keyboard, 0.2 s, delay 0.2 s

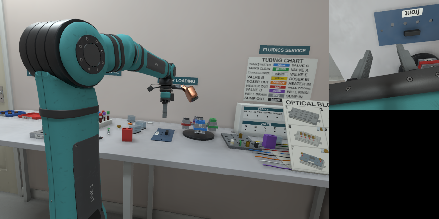R 9 171 844, 1 100 0, 3 0 100, 51. Base. Camera 312, 1 17 99, 100 -5 0

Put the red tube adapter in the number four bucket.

> a51 f6 s10 q2
